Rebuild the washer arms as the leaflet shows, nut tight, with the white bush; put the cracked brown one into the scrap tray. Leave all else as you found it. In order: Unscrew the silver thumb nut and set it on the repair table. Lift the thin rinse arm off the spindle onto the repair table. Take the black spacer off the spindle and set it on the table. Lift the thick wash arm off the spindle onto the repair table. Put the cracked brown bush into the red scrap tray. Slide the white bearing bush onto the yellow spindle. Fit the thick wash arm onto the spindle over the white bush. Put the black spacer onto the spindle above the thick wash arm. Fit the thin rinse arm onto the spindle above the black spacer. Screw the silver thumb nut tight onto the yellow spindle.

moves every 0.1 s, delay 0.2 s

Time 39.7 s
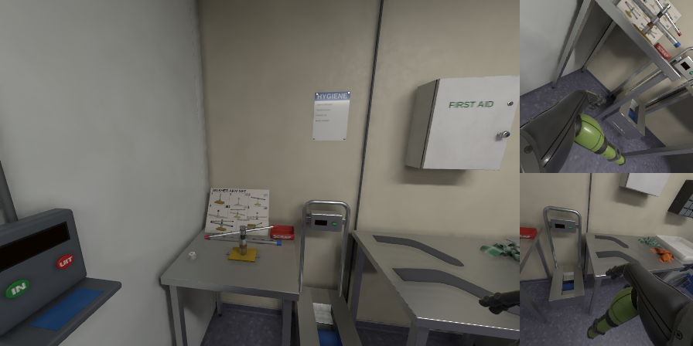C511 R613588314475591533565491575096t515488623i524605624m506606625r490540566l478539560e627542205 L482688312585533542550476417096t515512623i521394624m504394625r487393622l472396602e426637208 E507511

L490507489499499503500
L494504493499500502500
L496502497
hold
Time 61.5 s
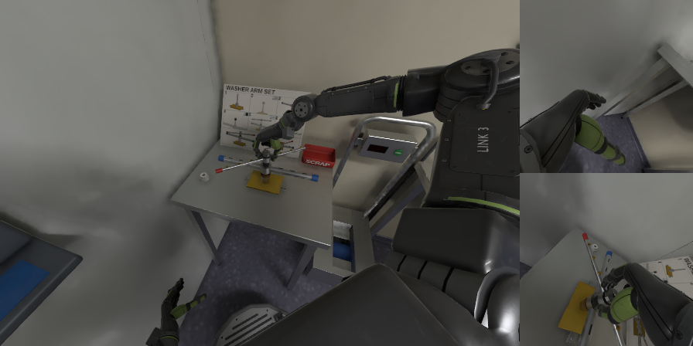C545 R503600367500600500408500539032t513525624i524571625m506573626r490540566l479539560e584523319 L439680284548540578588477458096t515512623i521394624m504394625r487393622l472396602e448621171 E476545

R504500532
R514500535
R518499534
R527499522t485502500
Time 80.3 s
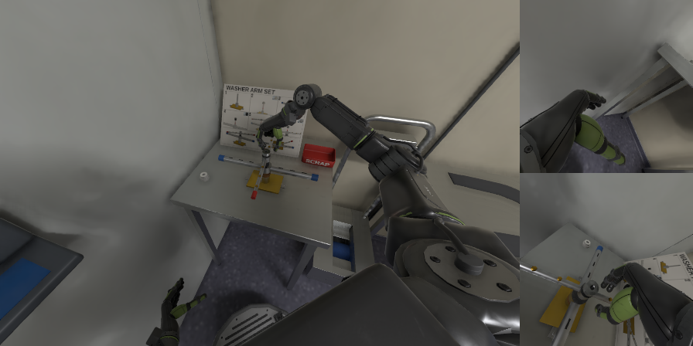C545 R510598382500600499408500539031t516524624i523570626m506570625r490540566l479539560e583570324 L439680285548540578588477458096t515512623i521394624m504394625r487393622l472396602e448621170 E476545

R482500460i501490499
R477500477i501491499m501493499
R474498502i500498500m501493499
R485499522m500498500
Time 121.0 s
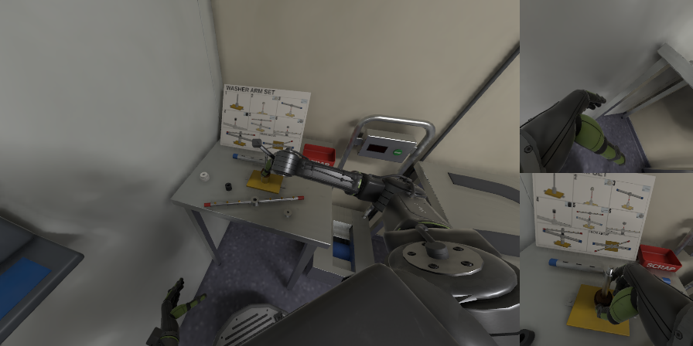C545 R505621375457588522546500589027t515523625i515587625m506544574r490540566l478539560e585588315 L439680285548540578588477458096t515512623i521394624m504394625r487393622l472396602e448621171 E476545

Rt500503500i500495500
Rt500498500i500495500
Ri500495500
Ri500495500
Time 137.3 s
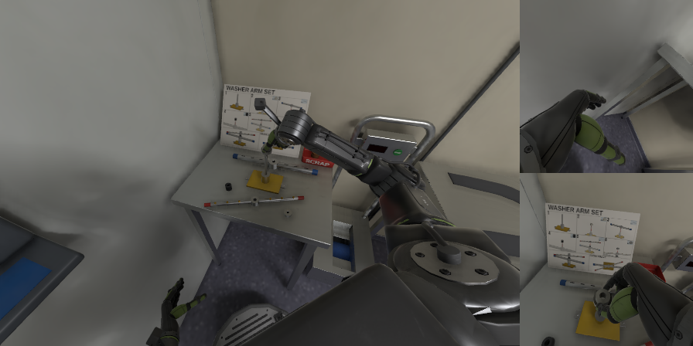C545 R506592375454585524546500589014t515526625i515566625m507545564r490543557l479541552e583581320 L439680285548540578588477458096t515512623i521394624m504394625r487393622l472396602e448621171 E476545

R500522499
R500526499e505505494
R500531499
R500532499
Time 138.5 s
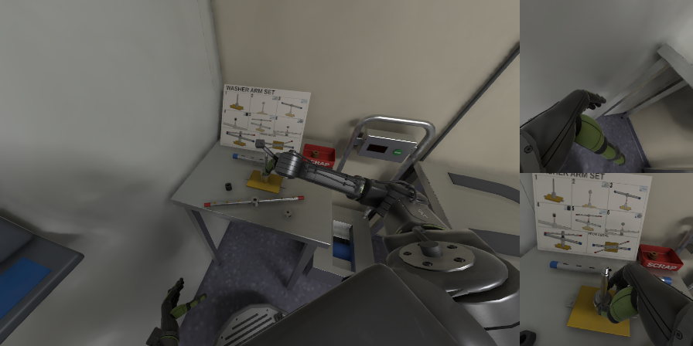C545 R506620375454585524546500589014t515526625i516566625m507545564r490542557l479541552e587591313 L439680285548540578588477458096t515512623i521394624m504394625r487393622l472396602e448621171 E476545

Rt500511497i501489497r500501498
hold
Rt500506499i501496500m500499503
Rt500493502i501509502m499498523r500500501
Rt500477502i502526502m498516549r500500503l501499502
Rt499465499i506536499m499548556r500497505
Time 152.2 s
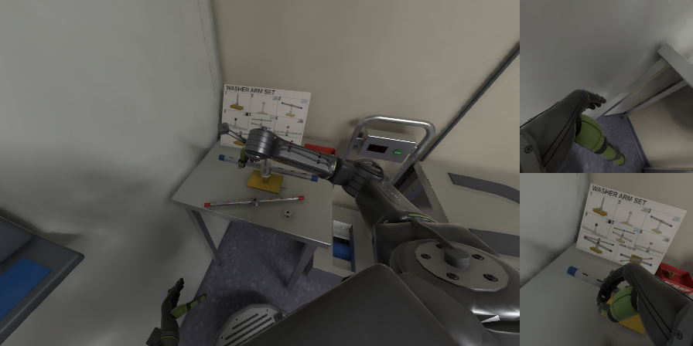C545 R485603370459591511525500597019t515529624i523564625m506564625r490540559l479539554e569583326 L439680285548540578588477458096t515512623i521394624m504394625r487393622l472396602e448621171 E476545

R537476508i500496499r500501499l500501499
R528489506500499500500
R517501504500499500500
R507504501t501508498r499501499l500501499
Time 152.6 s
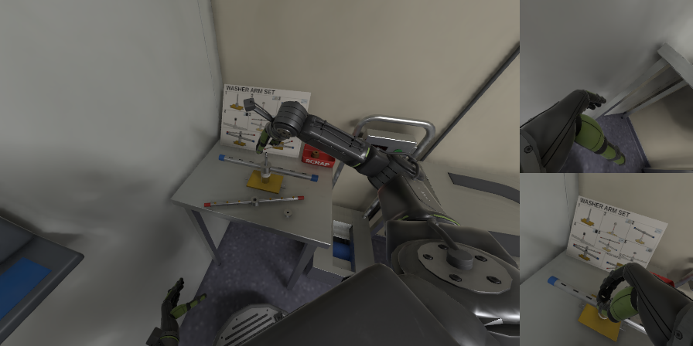C545 R501590374459591509523500597019t515529624i523564625m506564625r490541557l479541552e583575323 L439680285548540578588477458096t515512623i521394624m504394625r487393622l472396602e448621171 E476545

hold
hold
R499499500
hold
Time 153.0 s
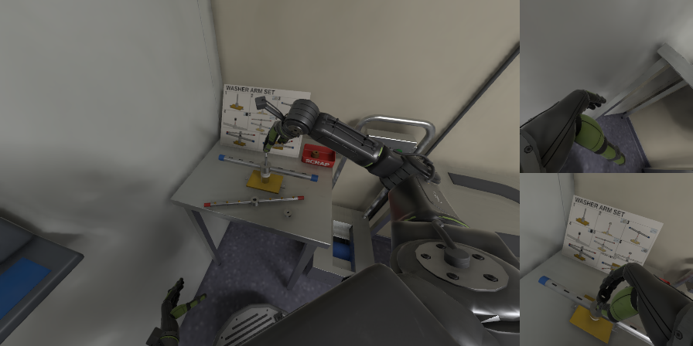C545 R506591375459591509522500598019t515530624i524564625m506564625r490542556l478542551e587575320 L439680285548540578588477458096t515512623i521394624m504394625r487393622l472396602e448621171 E476545

R499503499
R498508499
R499512499
R499513499
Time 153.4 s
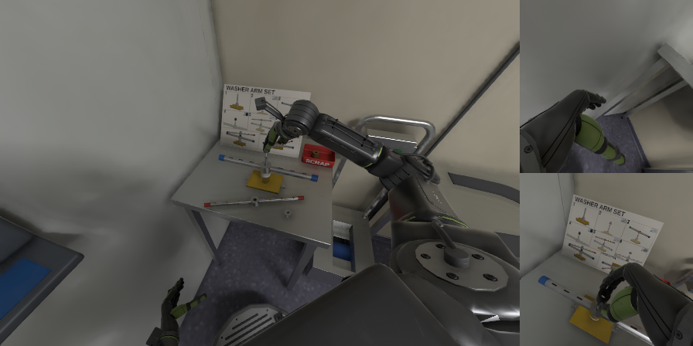C545 R506592375459591509522500598019t515529624i524564625m506563625r490542556l478542551e587575320 L439680285548540578588477458096t515512623i521394624m504394625r487393622l472396602e448621171 E476545

R499514499e504502497
R500515499
R500518500
R500521499
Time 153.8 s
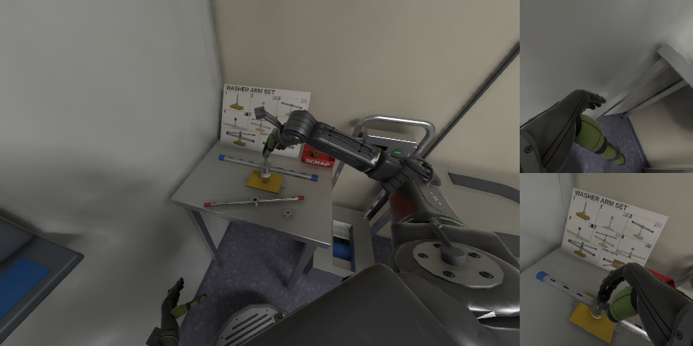C545 R505598375459591509522500598019t515529624i524564625m506563625r490542556l478542551e588576319 L439680285548540578588477458096t515512623i521394624m504394625r487393622l472396602e448621171 E476545

R499520499
R500516499t501506498i499497499m500497499r500501500
R500510499t500502500i500499500m500499500r500501500
Rt500499500i500501500m500501500r500499500
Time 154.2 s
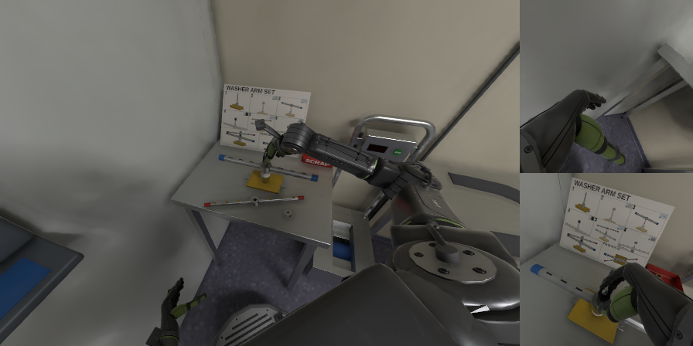C545 R506606375459591509522500598019t516529624i524564625m506563625r490542556l478542551e589579317 L439680285548540578588477458096t515512623i521394624m504394625r487393622l472396602e448621171 E476545

R499500499t500497500i500503500m500503500r500499500
Rt500495500i500505500m500506500
Rt499492500i500508500m500510500r500499504l500498504
Rt499494500i500506500m500510500l500499503
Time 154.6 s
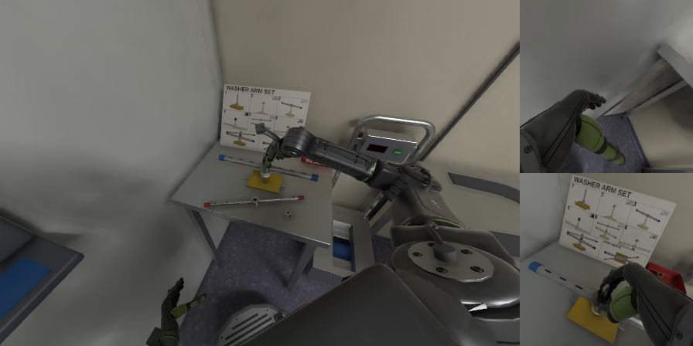C545 R506608375459591509522500598024t516527624i524566625m506565625r490542556l478542551e589580317 L439680285548540578588477458096t515512623i521394624m504394625r487393622l472396602e448621171 E476545

Rm500509501r500499507l501498506
Rm500502500l501500503
R502494499t500497500i500504500m500502500r500500504l500500503
R507484498t500497500l500500502
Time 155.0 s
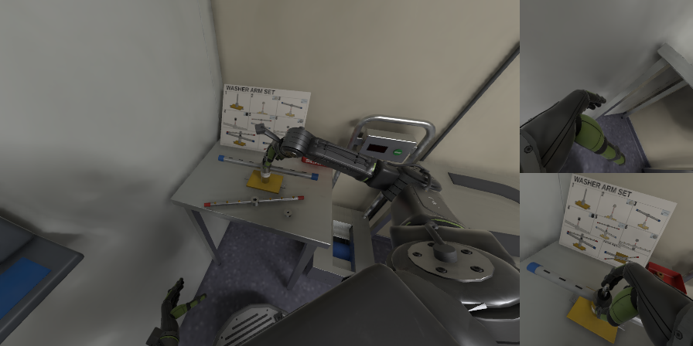C545 R506609375459591509522500598039t515521624i524573625m506576625r490540562l478540556e589580317 L439680285548540578588477458096t515512623i521394624m504394625r487393622l472396602e448621171 E476545

R514475493500499500500m500501500r500500502
R522472486500498500500
R525478478500498500500l501500501
R522493470500498500500
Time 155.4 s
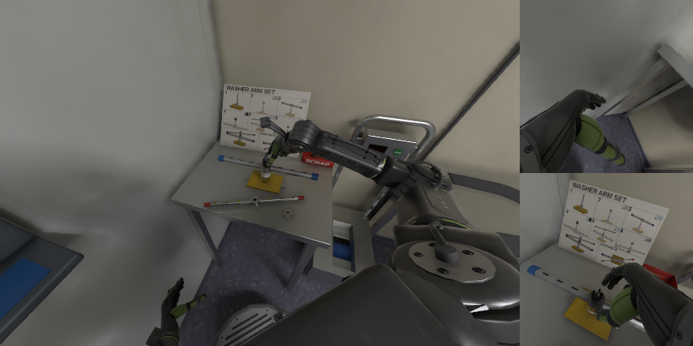C545 R510601373459591509521500598044t515518624i524576625m506577625r490541565l478540558e592577316 L439680285548540578588477458096t515512623i521394624m504394625r487393622l472396602e448621171 E476545

R513509466500497500500
R500523466500496499500l500499501
R487532469500496499500
R477535475499496499500e490518504
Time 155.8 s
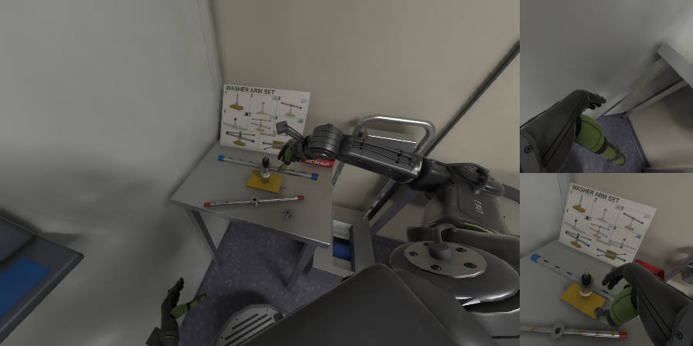C545 R518601360459591508517499599044t515518624i524577625m506577625r490540566l479540559e604570308 L438680285548540578588477458096t515512623i521394624m504394625r487393622l472396602e447621171 E476545

R470534480499497500500
R466532486500497500500
R469528490500497499500
R476521494
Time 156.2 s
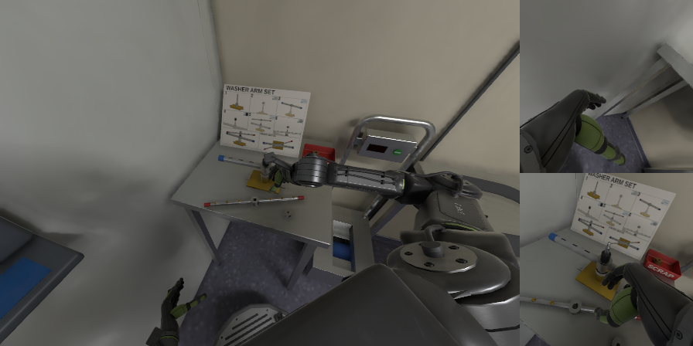C545 R508616350459591505512500599044t515518624i524577625m506577625r490540566l478539560e601577308 L439680285548540578588477458096t515512623i521394624m504394625r487393622l472396602e448621171 E476545

R484514496
hold
R498500500
hold
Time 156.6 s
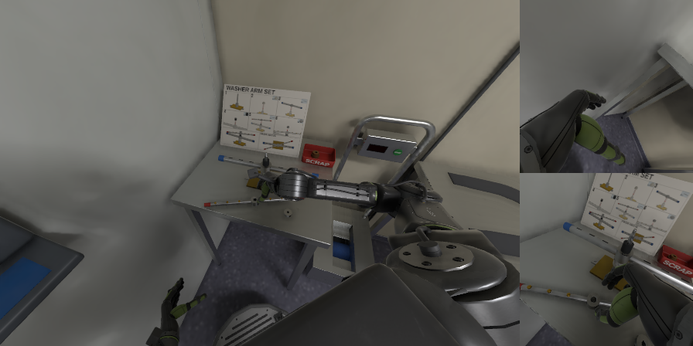C545 R499624348459591504510500600044t515518624i524577625m506577625r490540566l478539560e592588311 L439680285548540578588477458096t515512623i521394624m504394625r487393622l472396602e448621171 E476545

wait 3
R500499500
hold
hold
R497506500
R494513500500499500500
R491517500
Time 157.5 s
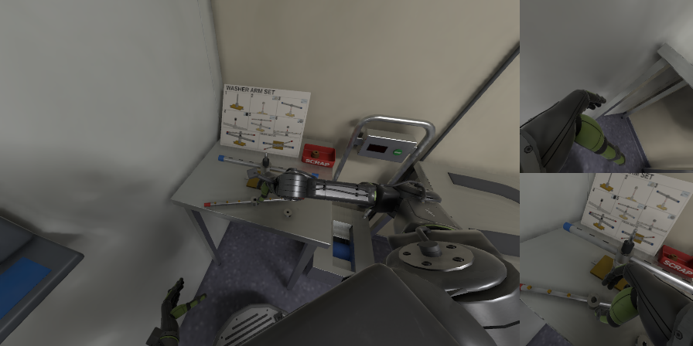C545 R499624348459591504510500599044t515518624i524577625m506577625r490540566l478539560e591588311 L439680285548540578588477458096t515512623i521394624m504394625r487393622l472396602e448621171 E476545

R491517500t500505500i500495500m500496500
R492515500
R494512500m500496500
R497507500t500504500i500496500m500496500
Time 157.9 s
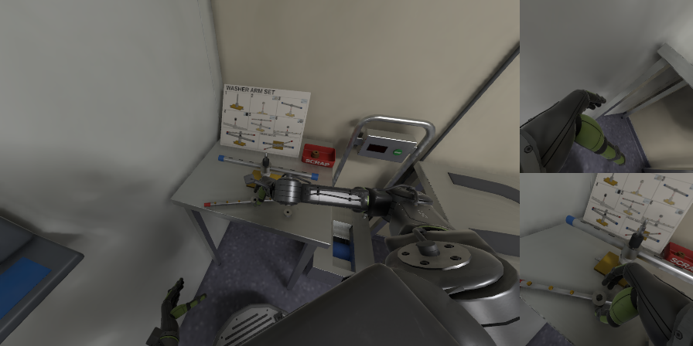C545 R496631348459591504509500600043t515518624i524576625m506576625r490540566l478539560e589592310 L439680285548540578588477458096t515512623i521394624m504394625r487393622l472396602e448621171 E476545

Rt500504500i500496500m500496500
R499500499t500504500i500496500m500496500
Rt500499500i500496500m500496500
Ri500496500m500496500
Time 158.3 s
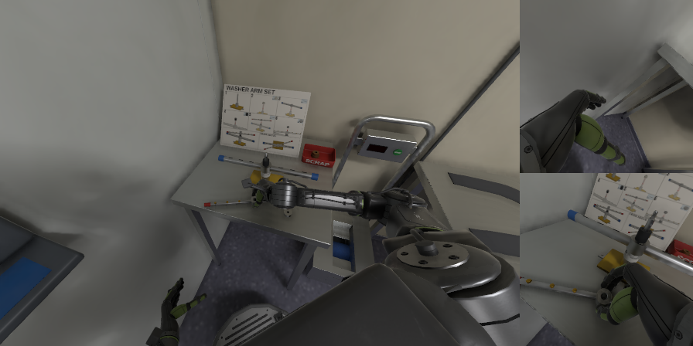C545 R494634349459591504509500600032t515523624i524570625m506571625r490540566l478539560e587594310 L439680285548540578588477458096t515512623i521394624m504394625r487393622l472396602e448621171 E476545

Ri500496500m500499500
Ri500495500m500501500
Rt500501500i499500500m500501500
Rt501509498i499497499m500497499r500500499l501500499
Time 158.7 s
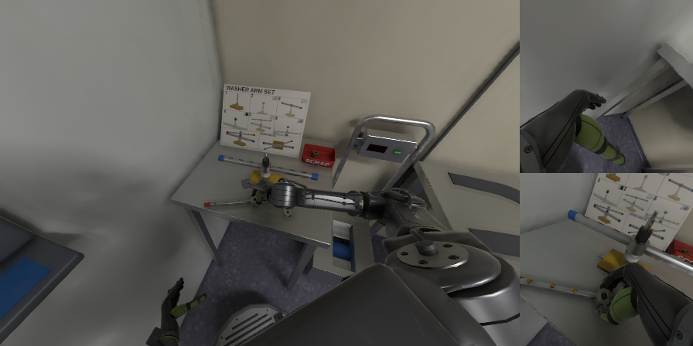C545 R494634348459591504509500600029t515523625i524565625m506567625r490540566l478539560e587594310 L439680285548540578588477458096t515512623i521394624m504394625r487393622l472396602e448621171 E476545

Rt501518496i499494498m499493498r500500497l501500497
Rt502522494i499490497m499490497
Rt501517496i499491497m500492498r500500497l501500497
Rt501513497i499492498m500493498r500500497l501501497
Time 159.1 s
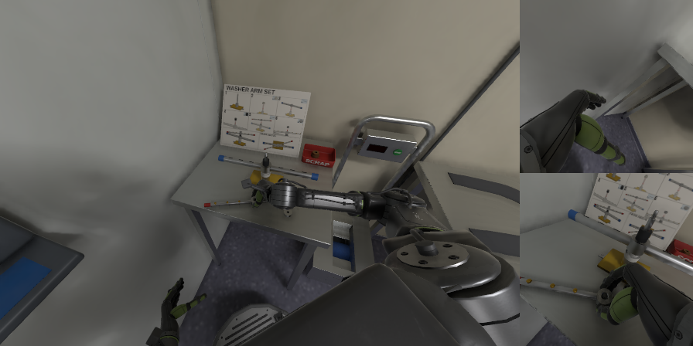C545 R494634348459591504509500600026t515525624i524564625m506566624r490540565l479539559e587594310 L439680285548540578588477458096t515512623i521394624m504394625r487393622l472396602e448621171 E476545

R500498500
R500489500t501514497r500500497l500500498
R500478501r500501497l500500498e501490507
R500465502t502516496m500492498l500500498e500485510
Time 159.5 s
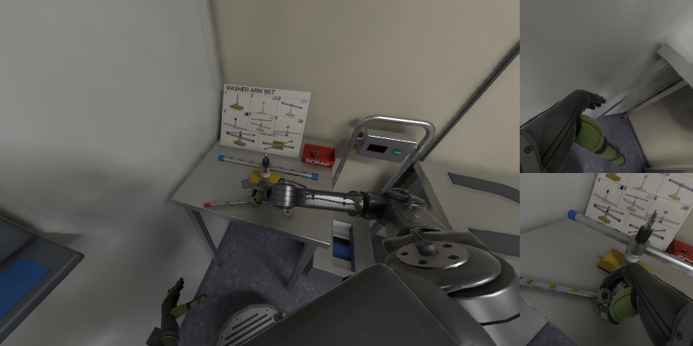C545 R494634348459591504509500600025t515525624i524564625m506566625r490540561l479540555e587594310 L439680285548540578588477458096t515512623i521394624m504394625r487393622l472396602e448621171 E476545

R501455504t502515496m500493498r500501497l500501498e499483512
R502451507t502517495i498491497m500492497e499482512
R504452511t502520495i498490497m499491497r500501498l500501499e499481512
R506453516t502520494m499490496l500501499e500479511
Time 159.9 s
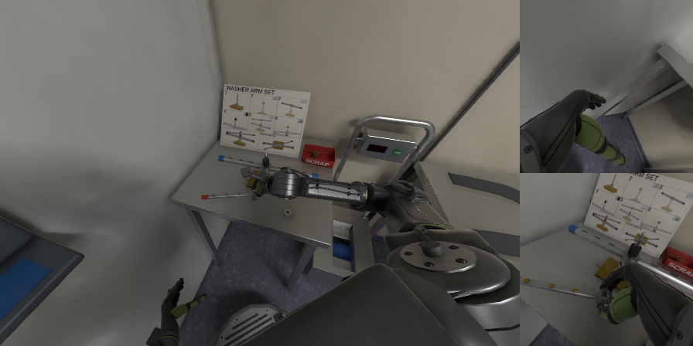C545 R495621349459591504509500600025t515525624i524564625m506566625r490541558l479540552e587589313 L439680285548540578588477458096t515512623i521394624m504394625r487393622l472396602e448621171 E476545

R508455520r500501499e500479510
R510458526r499501499e501480508
R512464531e502483506
R513472534e503486504
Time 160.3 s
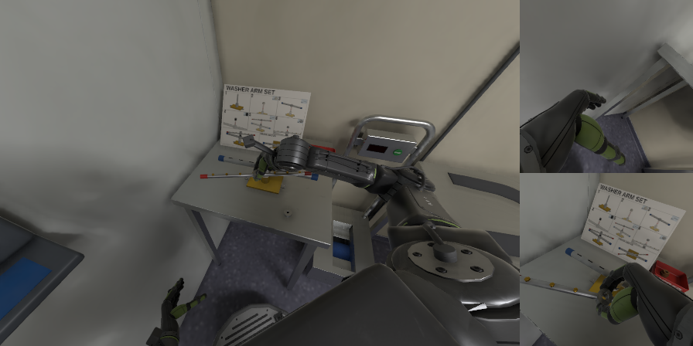C545 R497602356459591504509500600024t515526624i523564625m506566625r490542556l478541551e587580318 L439680285548540578588477458096t515512623i521394624m504394625r487393622l472396602e448621171 E476545

R513480535
R511491528
R507500519
R503502509
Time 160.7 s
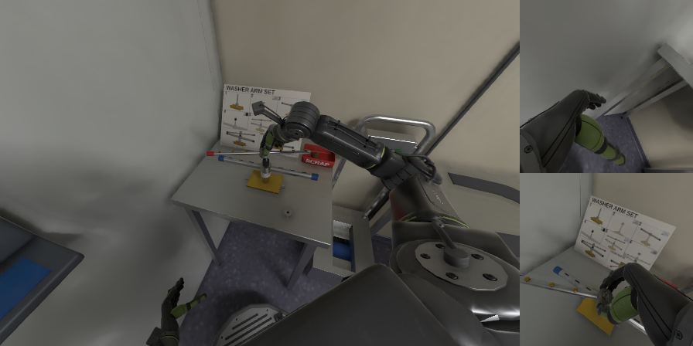C545 R503590370460591503509500600024t515526624i523564625m506566625r490542556l478541551e588574320 L439680285548540578588477458096t515512623i521394624m504394625r487393622l472396602e448621171 E476545

hold
hold
hold
hold
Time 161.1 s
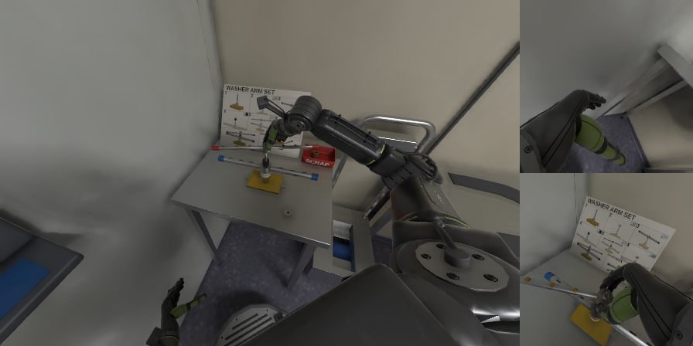C545 R505591375460591504509500600024t515526624i523564625m506566625r490542556l478541551e588574320 L439680285548540578588477458096t515512623i521394624m504394625r487393622l472396602e448621171 E476545

hold
R500498498
hold
hold
hold
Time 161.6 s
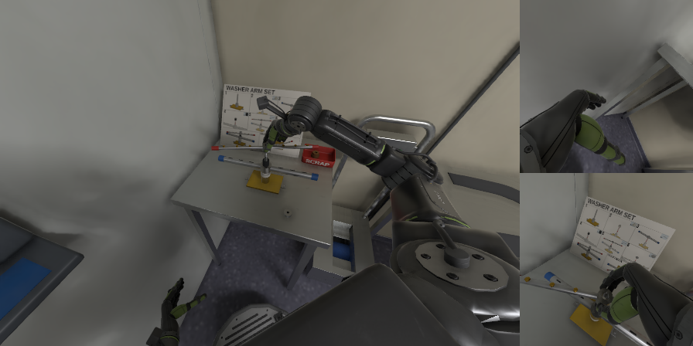C545 R505591375460591504509500600024t515526624i523564625m506566625r490542556l478541551e588574320 L439680285548540578588477458096t515512623i521394624m504394625r487393622l472396602e448621171 E476545

R498503499
R497507499
R497511499
R499512499
R500513499
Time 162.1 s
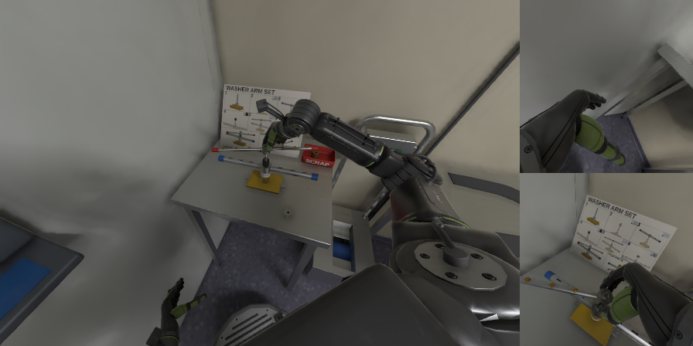C545 R505593375459591504509500600024t515526624i523564625m506566625r490542556l478541551e588575320 L439680285548540578588477458096t515512623i521394624m504394625r487393622l472396602e448621171 E476545

R500513499
R499514498
R498514498t500515496i499492497m500492497
R499508499t500505499i500497499m500497499
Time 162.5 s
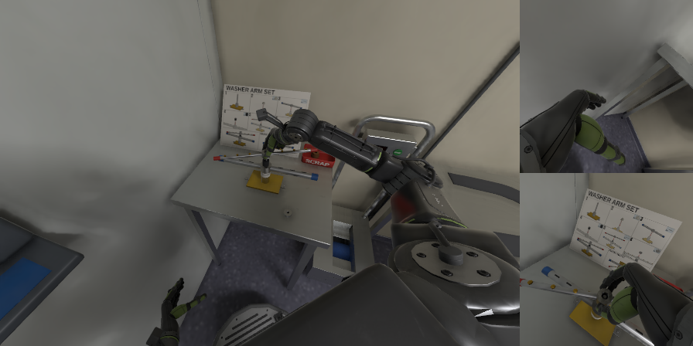C545 R505599375460591504509500600024t515526624i523564625m506566625r490542556l478541551e589577318 L439680285548540578588477458096t515512623i521394624m504394625r487393622l472396602e448621171 E476545

R499503499t501499500i500501500m500501500
Rt501497500i500504500m500503500
Rt501496500i500505500m500505500
R499499499t501491500i500513500m500510500r500500503l500500503
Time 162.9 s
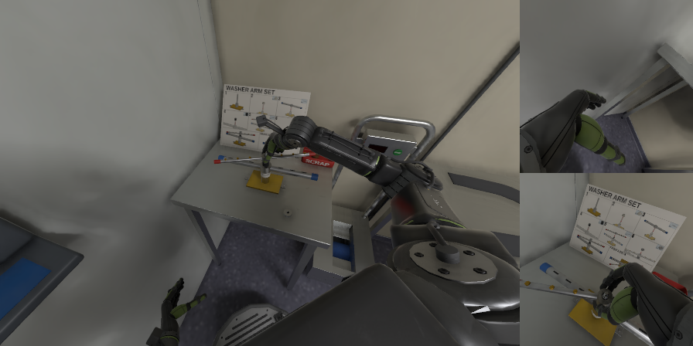C545 R505603375460591504509500600027t514524624i524565625m506567625r490542556l478541551e589579317 L439680285548540578588477458096t515512623i521394624m504394625r487393622l472396602e448621171 E476545

Rt501494500i500510500m500508500r500499503l500499503
Rt500497500i500506500r500498507l501498506
R500497499m501501500r500499504l500499504
R505486498501498499500l500500503
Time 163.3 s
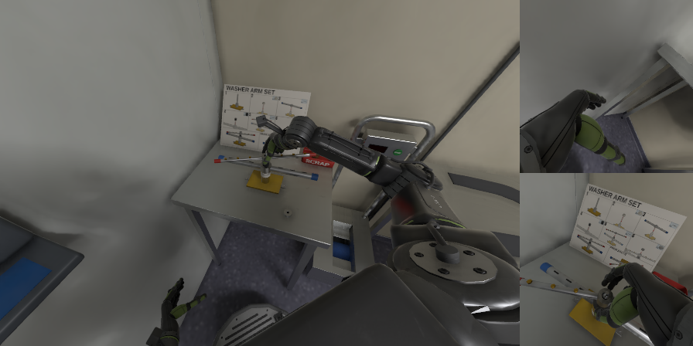C545 R505603375460591504509500600045t515517624i524576625m506576625r490542559l478541553e589579317 L439680285548540578588477458096t515512623i521394624m504394625r487393622l472396602e448621171 E476545

R512474496501495498500r500500502l500500502
R518471488502490496500
R521476480502486494500r500499504l501499502
R519489473503483494500t500506500i500497500m500498500r500500502
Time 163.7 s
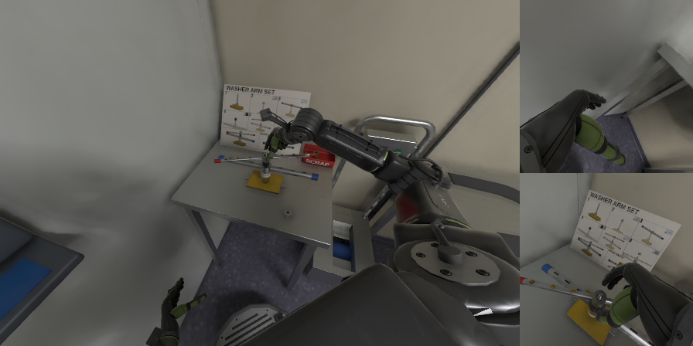C545 R508596374461592503504499600044t515517624i524576625m507577625r490541563l478540558e591576317 L439680285548540578588477458096t515512623i521394624m504394625r487393622l472396602e448621171 E476545

R515501470503482494500t500502500i500498500r500500502
R512511470502483493500t501508499i500496499m500496499r500500499
R509514473502483493500t500499500i500500501m500499500r500500501
R507517474503483493500i500501500
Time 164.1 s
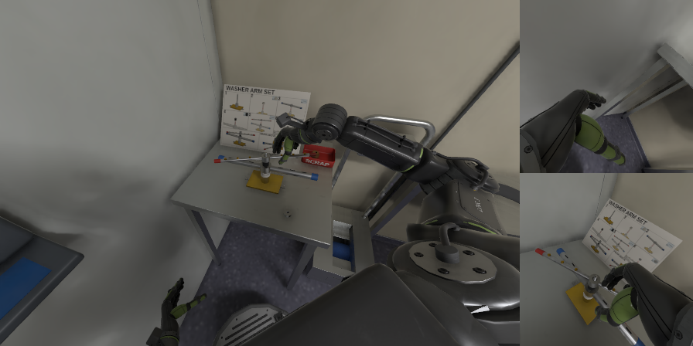C545 R516593363470596499479495598039t515520624i524574625m507575625r490540566l478539559e602568310 L438680285548540578588477458096t515512623i521394624m504394625r487393622l472396602e448621171 E476545

R506519475503483493500r500500501
R505520476503483494500
R504521477502483494500
R504523477502483493500
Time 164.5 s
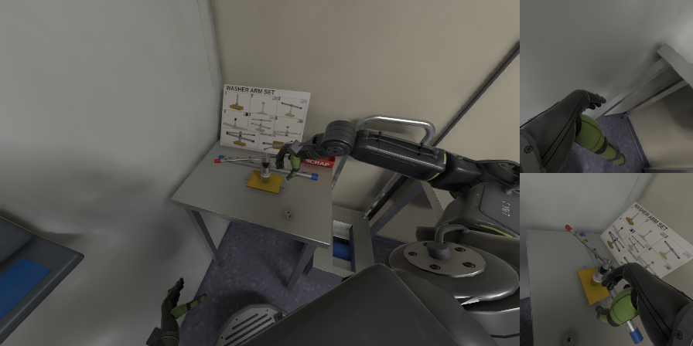C545 R520601352482598497455494589039t515520624i524574625m507574625r490540566l478539559e610563303 L439680285548540578588477458096t515512623i521394624m504394625r487393622l472396602e448621171 E476545

R503525477503483493500
R503528477503483493500
R503531477503483493500
R502529482502486495500
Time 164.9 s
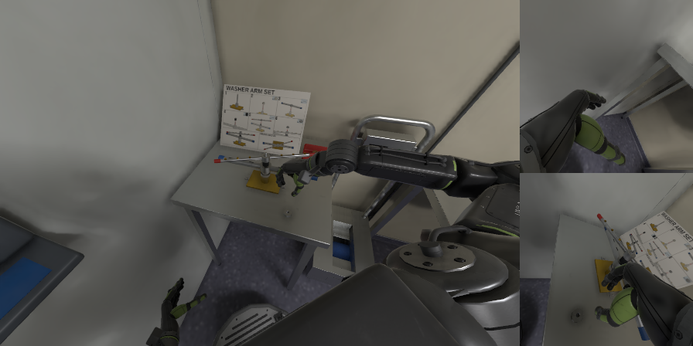C545 R522612342492600498433496574040t515520624i524575625m507574625r490540566l478539559e613560298 L438680285548540578588477458096t515512623i521394624m504394625r487393622l472396602e448621171 E476545

R501524488501490496500
R499514494
hold
R499499500500500500500
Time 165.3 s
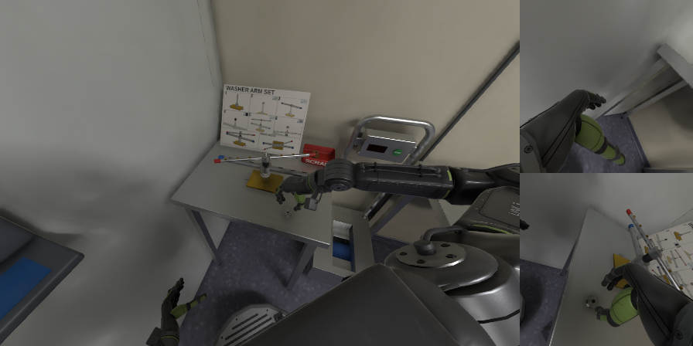C545 R524624335500600500421500561040t515520624i524575625m507574625r490540566l478539559e614561297 L438680285548540578588477458096t515512623i521394624m504394625r487393622l472396602e448621171 E476545

hold
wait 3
R499500501
hold
R499499501
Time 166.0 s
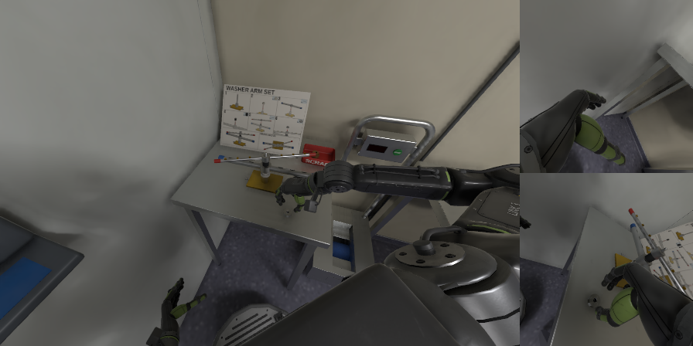C545 R524624335500600500421500561040t515520624i524575625m507574625r490540566l478539559e614561297 L439680285548540578588477458096t515512623i521394624m504394625r487393622l472396602e448621171 E476545

hold
hold
hold
R499507499
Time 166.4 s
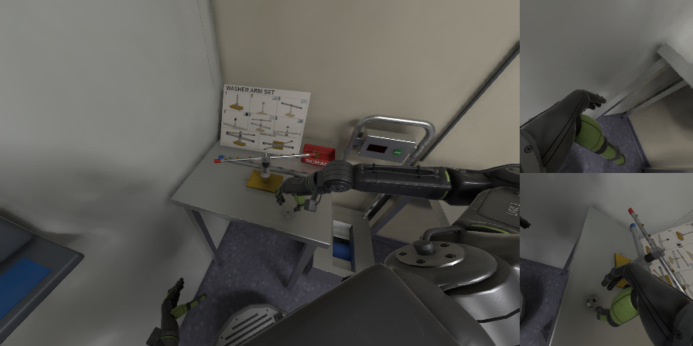C545 R524624335500600500421500561040t515520624i524575625m507574625r490540566l478539559e614561297 L439680285548540578588477458096t515512623i521394624m504394625r487393622l472396602e448621171 E476545

R499515499
R499519499
R498519499t500505500i500496500m500496500
R499517500
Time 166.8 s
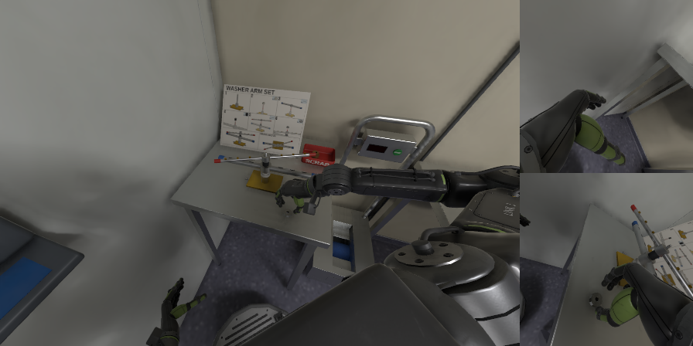C545 R524628335500600500421500561040t515520624i524575625m507574625r490540566l478539559e613562297 L439680285548540578588477458096t515512623i521394624m504394625r487393622l472396602e448621171 E476545

R499513500i500496500m500496500
R499507499t500504500i500496500m500496500
Ri500496500m500496500
Rt500504500i500496500m500496500
